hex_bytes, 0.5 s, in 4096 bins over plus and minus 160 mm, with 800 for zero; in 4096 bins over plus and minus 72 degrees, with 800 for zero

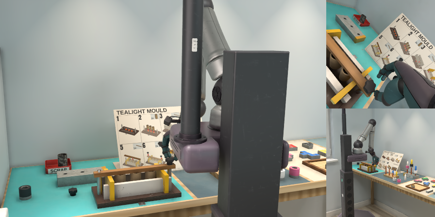R 37 437 1314, 0 100 0, -59 0 81, 32, tips 13 25 124, 24 72 126, 6 73 126, -10 40 66, -21 39 59. Base. Camera 565, 0 19 98, 100 -1 0

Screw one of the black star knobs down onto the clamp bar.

8DB7A08058008008009F88247EA805800800800800800800800800800800800800800800800
